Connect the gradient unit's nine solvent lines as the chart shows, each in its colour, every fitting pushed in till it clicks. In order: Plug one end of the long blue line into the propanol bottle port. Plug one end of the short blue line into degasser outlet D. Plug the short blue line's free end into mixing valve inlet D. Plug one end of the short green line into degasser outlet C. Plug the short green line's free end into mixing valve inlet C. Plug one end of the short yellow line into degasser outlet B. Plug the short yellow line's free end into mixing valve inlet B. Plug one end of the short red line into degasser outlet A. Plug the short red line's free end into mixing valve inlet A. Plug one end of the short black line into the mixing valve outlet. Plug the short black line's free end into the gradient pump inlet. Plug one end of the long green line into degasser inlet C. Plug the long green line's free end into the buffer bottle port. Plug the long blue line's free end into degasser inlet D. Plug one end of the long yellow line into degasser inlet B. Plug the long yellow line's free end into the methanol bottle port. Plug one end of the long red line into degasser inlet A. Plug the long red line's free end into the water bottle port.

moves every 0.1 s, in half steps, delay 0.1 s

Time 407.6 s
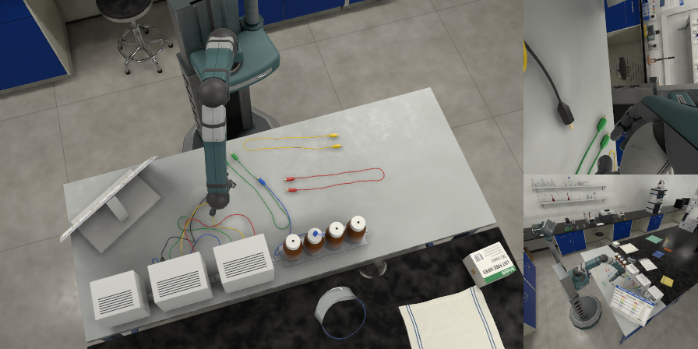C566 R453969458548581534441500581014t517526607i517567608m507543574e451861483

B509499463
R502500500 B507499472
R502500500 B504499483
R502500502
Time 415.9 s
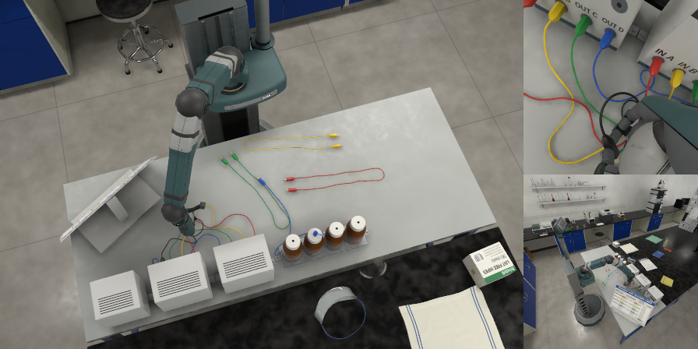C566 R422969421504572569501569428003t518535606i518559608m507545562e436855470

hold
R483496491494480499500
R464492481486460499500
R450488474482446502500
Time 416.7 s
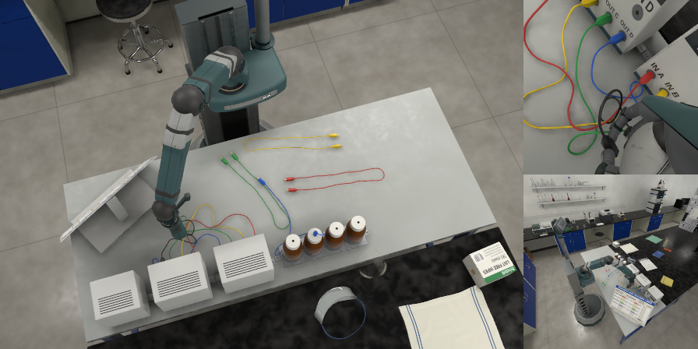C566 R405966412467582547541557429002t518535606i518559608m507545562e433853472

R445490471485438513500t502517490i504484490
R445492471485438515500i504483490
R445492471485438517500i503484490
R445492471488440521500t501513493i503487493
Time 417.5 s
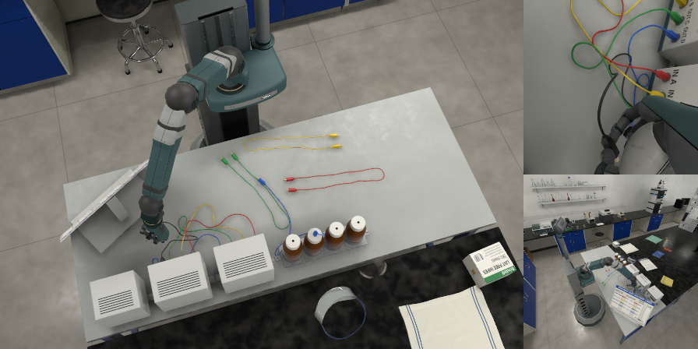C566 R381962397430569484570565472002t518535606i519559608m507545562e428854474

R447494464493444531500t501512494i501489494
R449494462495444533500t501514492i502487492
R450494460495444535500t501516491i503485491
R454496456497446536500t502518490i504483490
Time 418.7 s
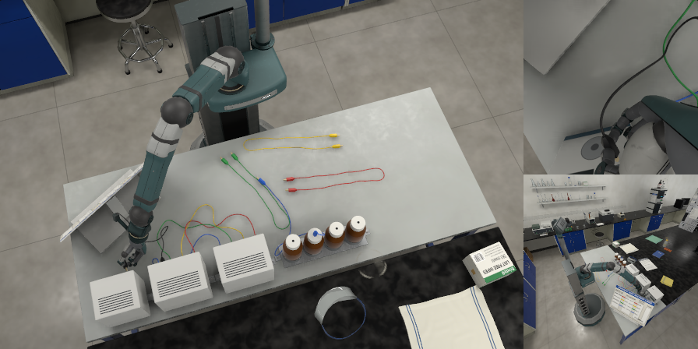C566 R366960371442533426535593514002t517535606i521559608m507545562e423866469

R502498500
hold
hold
R500500500
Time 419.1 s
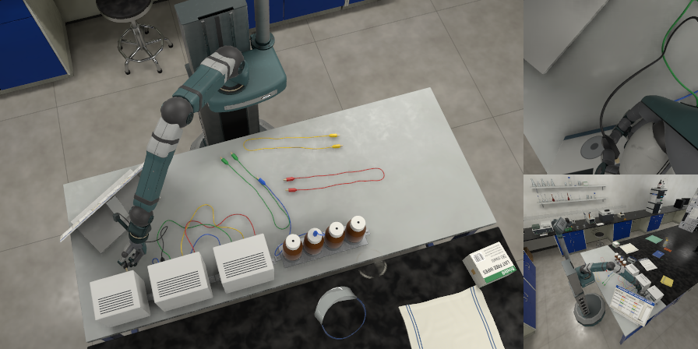C566 R366959371442533426535593514002t517535607i518559608m507545562e423866469

hold
hold
R501500494498502498500
R503500488498504496500
R503502484498506496500
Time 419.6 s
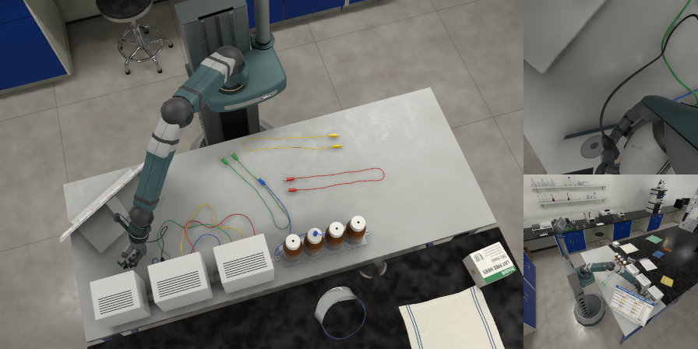C566 R366959370441533426536592513002t517535607i518559608m507545562e423867469

R503502484498506496500
R503500488
R503500490
R503500490500500500500
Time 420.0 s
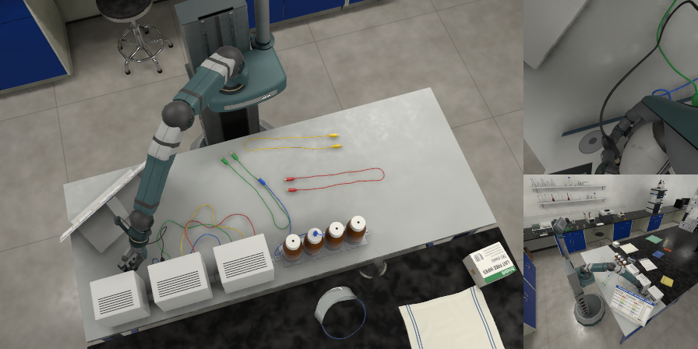C566 R367960367440534427538592511002t517535607i518559608m507545562e423869468

R503500492
hold
hold
Rt501512493i503488493m500500501
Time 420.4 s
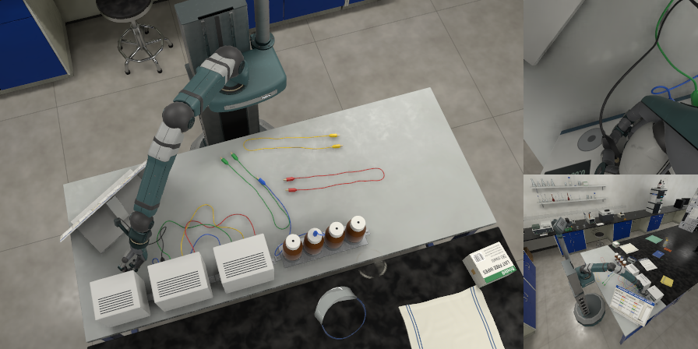C566 R367960366440534427538592511002t518535607i518559608m507545562e423870467

Rt501514492i503486492
R502500498t501517490i503484490
R504500498t501515492i501486492
R506498497502500498500t501517490i503484490
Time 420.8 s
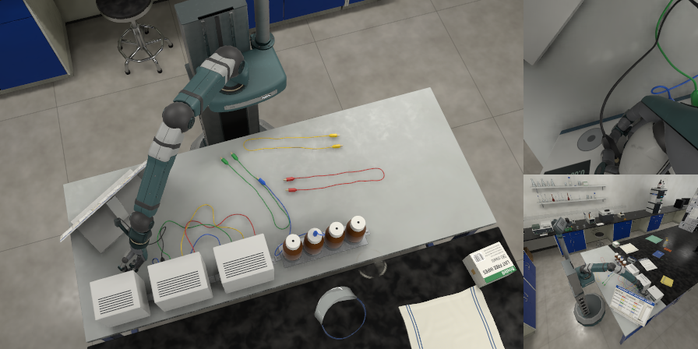C566 R367960366440534427539592511002t518535606i518558608m507545563e423871467

R508494499t502519488i504483488
R508494499t501521487i504481487
R508496497
hold
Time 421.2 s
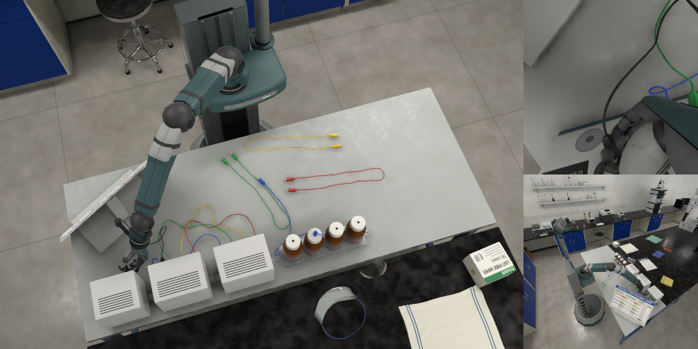C566 R368960366440535428539591512002t519535606i519558608m507545563e424870467

R504498496t501520487
R502498496
hold
hold
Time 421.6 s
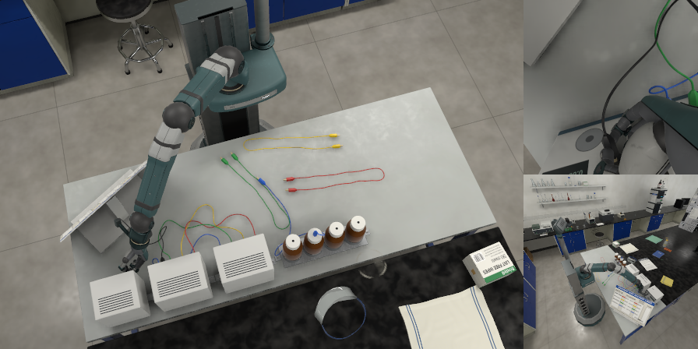C566 R368960366440535428539591512002t519535606i519558608m507545563e424870467

R503498492508500495500
R505496488515500493500
R503494488513500493500
R503496488
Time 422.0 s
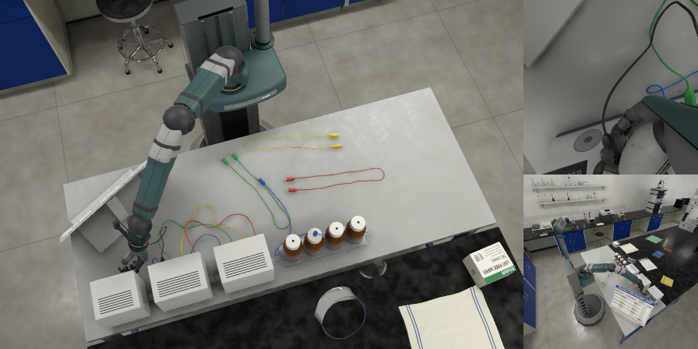C566 R368960365442542431542589518002t519535606i519558608m507545563e424873466

R503494488504498500500
R503494486504498500500
R503494486504498500500
R505494484502498500500
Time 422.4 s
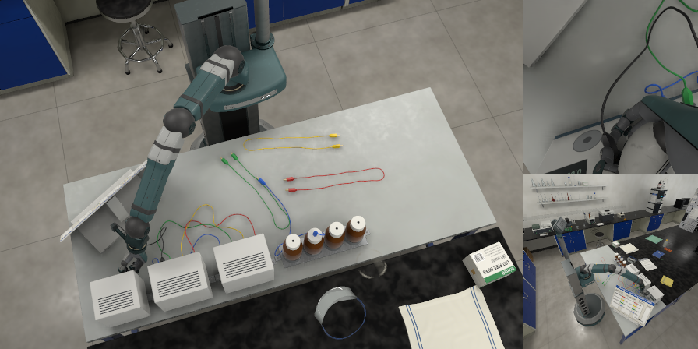C566 R368960365443545432544587521002t520536606i519559608m507545563e423876465

R506494481
R506494481
R505494486500500500500
R505494484
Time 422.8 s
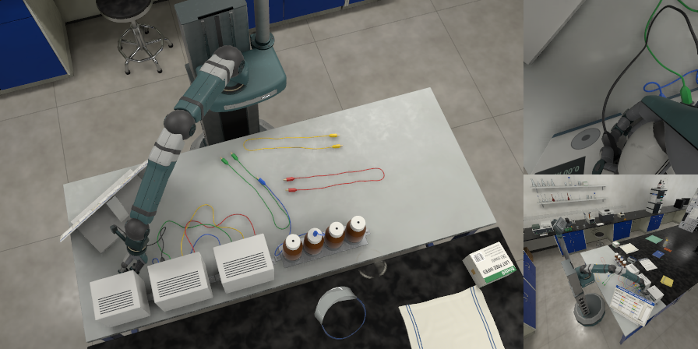C566 R369960363443547432544587523001t521536606i519559608m507545563e423879465

hold
hold
hold
R503496492
R502500498500500500500
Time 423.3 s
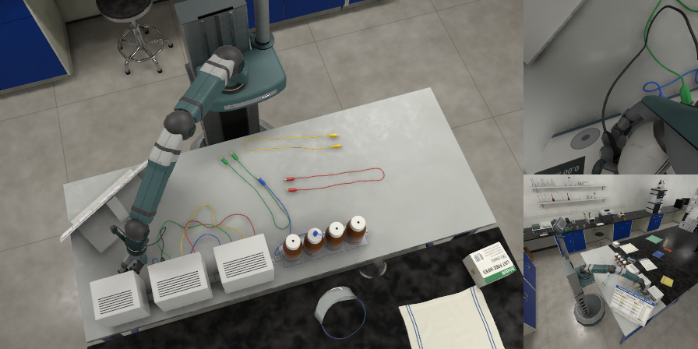C566 R369960363443547432544587523001t521536605i519559608m507545563e423879464

R502500500
R502500500
R500500500
R502500498t499515491i502485491
Rt500505497i501494497
Rt500499500i499501500
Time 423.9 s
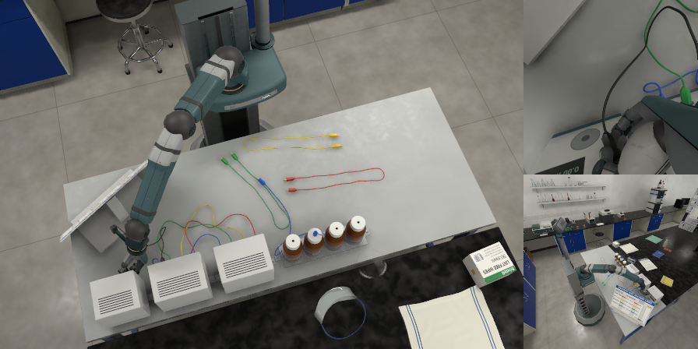C566 R369960364443547432544587523002t521535606i520558608m507545563e423878465

Rt500497501i499503500
Rt500495501i500505500
Rt498494502i499506500m500499505
Rt497495501i499504500m500498507
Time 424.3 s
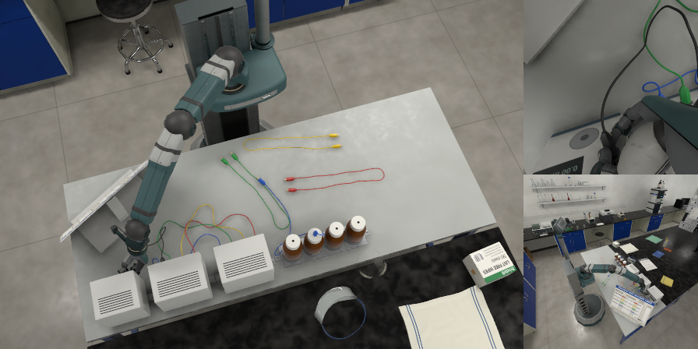C566 R369960363443547432544587523008t521531607i519563608m507545563e424878465

Rt497499500m500497508
Rt497500499m499500508
Rm500501505
Rt497500499m500501502
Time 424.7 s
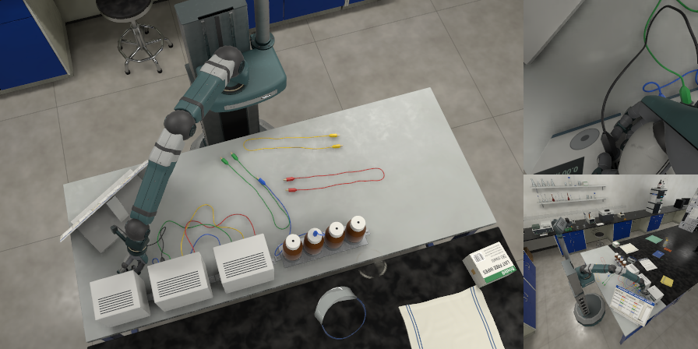C566 R369960363443547432544587523011t519529607i518566608m506543573e423878465

hold
hold
R513488515t497497500i499501500
R529476534
R541466559508500495500t498497500
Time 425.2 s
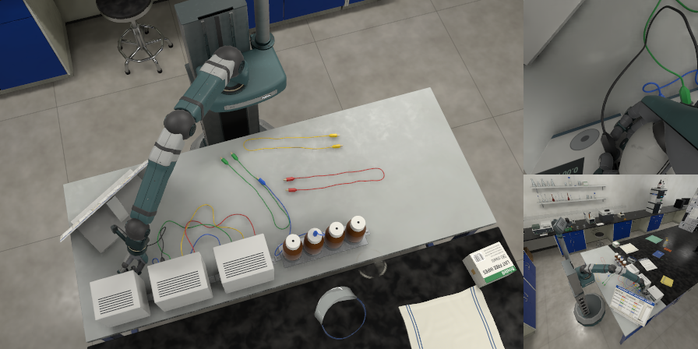C566 R371958365443546432544587523013t516527606i517566608m506544574e425871466

R547466574513502491500t501500501i500501500
R547470584517504488500
R548476590519506488500t502501500
R548478596521508488500
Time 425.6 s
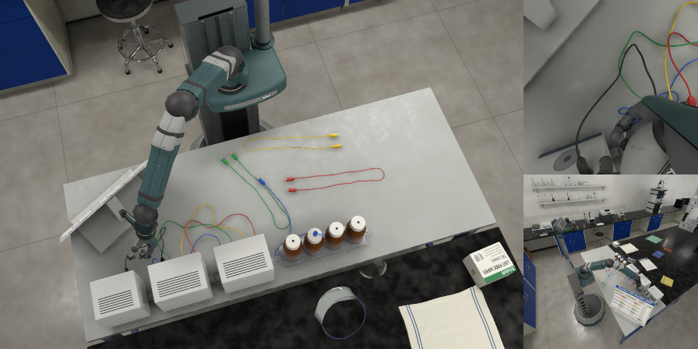C566 R380952381445555437549582529014t517527607i517567608m506544574e429853474

R546480596521508488500
R546484596521506488500
R545486599521508488500
R545488599521508490500
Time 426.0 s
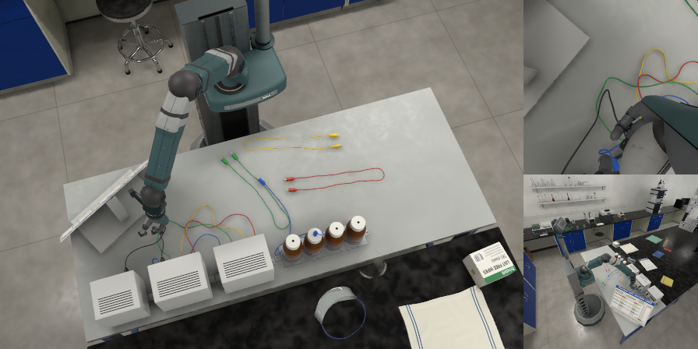C566 R389949399447565446556575536014t517527606i517567608m506544574e433843481

R543488599521508490500
R543488599521508490500
R543488599521508490500
R543490599521508490500
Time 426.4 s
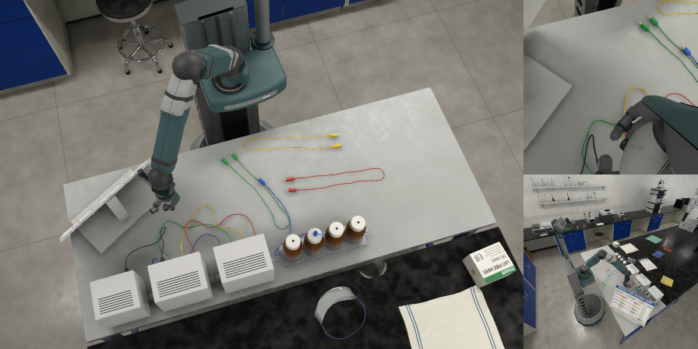C566 R399947422449576460563564543014t517527606i517567608m506544574e438831492

R541492599521508490500
R541492599523510490500
R541492599521510492500
R538492595521508492500
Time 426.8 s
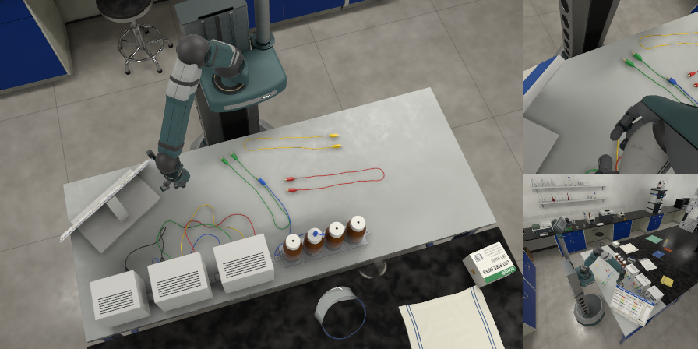C566 R408945444452584475570554547014t517527606i517567608m506544574e441825501

R533494585519506492500
R521496552514506495500
hold
hold
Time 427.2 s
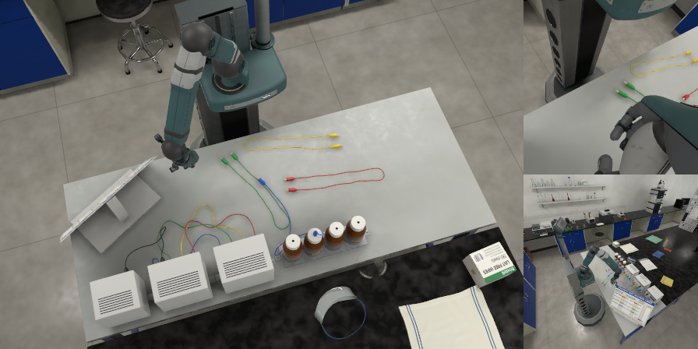C566 R414944458455588485573547550014t517527606i517567608m506544574e443822506

R500500500
B501500501
B509500510
B524501525
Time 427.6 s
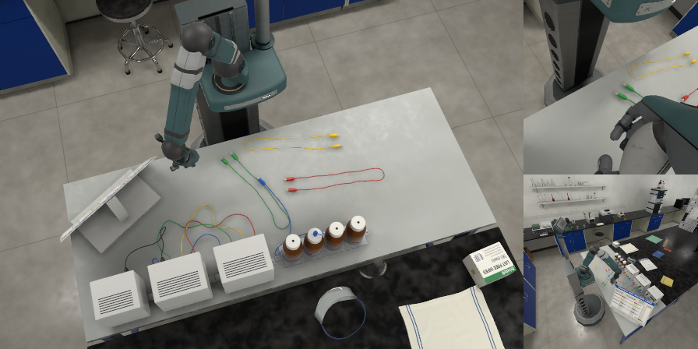C566 R414944458455588486574546550014t517527606i517567608m506544574e444822504

B540501541
R506502492 B549502549
B548502550
B540502542
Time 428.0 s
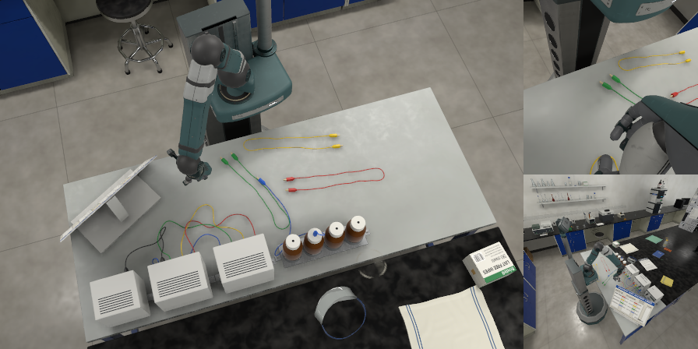C566 R432944438457588481567546558014t517527606i517567608m506544574e458822487

B525501525
hold
hold
R493498505
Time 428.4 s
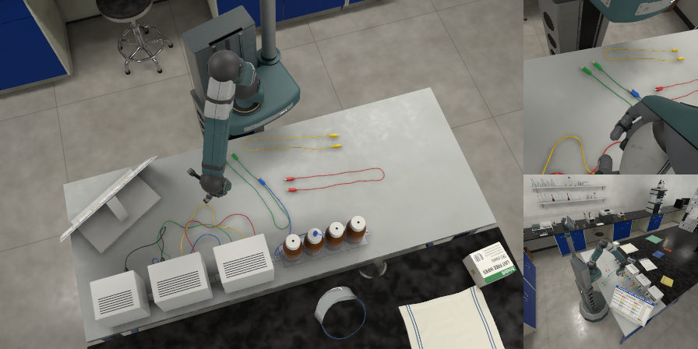C566 R444944429458588478563546562014t517527606i517567608m506543574e463823481

hold
hold
R500500500
hold
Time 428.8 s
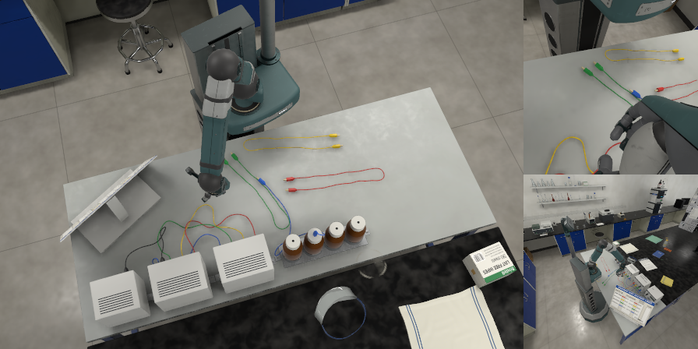C566 R442944430458588478564546562014t517527606i517567608m506544574e463822481

hold
R511510535510502499500
R521520570522506496500
R529526591528508497500
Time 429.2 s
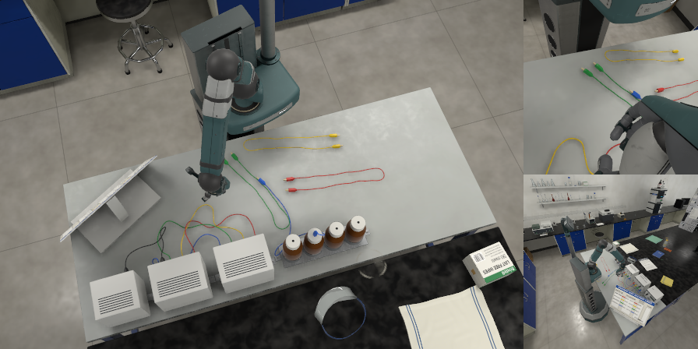C566 R444946435458589483565542564014t517527606i517567608m506543574e463822481

R529530593530508497500
R527534593530506499500
R527536593530506499500
R527538593530504499500
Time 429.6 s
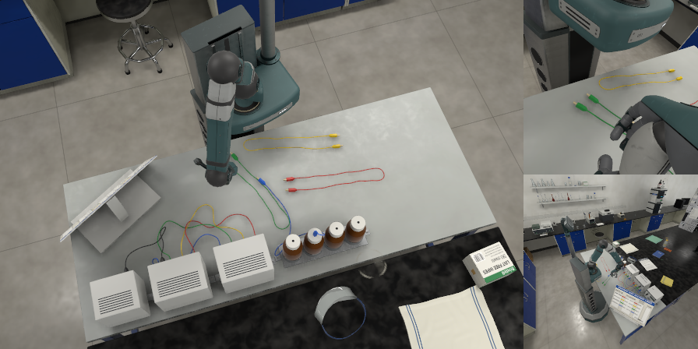C566 R450952455459591504569527567014t517527606i517567608m506543574e464824478

R526542591530504499500
R526548589530502501500
R524554585530500501500
R523562577530500501500
